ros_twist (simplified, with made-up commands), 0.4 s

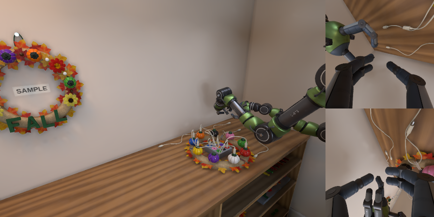R 682 -12 171, 66 56 -50, -72 26 -65, 23, tips 0 -20 129, 12 19 131, -12 19 131. L 692 33 200, 20 -81 -55, 51 57 -65, 29, tips 0 24 145, 12 -23 147, -12 -23 147. Base. Camera -89 1071 630, 81 -50 -31, -53 -85 -3

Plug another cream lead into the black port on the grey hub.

right_twist: {linear: {x: -0.013, y: -0.010, z: 0.010}, angular: {x: 0.00, y: 0.00, z: 0.00}}
right_gripper: {position: 0.023}
right_thumb: {thumb_x: 0.000, thumb_y: 0.000, thumb_z: 0.000}
right_index: {index_x: 0.000, index_y: 0.000, index_z: 0.000}
right_middle: {middle_x: 0.000, middle_y: 0.000, middle_z: 0.000}
left_twist: {linear: {x: -0.006, y: 0.016, z: 0.010}, angular: {x: 0.00, y: 0.00, z: 0.00}}
left_gripper: {position: 0.029}
left_thumb: {thumb_x: 0.000, thumb_y: 0.000, thumb_z: 0.000}
left_index: {index_x: 0.000, index_y: 0.000, index_z: 0.000}
left_middle: {middle_x: 0.000, middle_y: 0.000, middle_z: 0.000}
cmd_vel: {linear: {x: 0.000, y: 0.000}, angular: {z: 0.000}}
